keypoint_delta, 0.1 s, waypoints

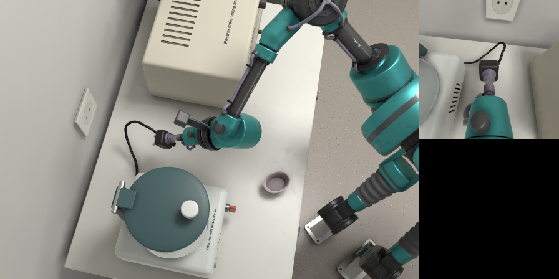R -91 925 360, -83 55 12, -2 -24 97, 0. Camera 1037, 0 93 36, 100 0 0

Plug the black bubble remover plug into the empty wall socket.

R481514504476452512480452512
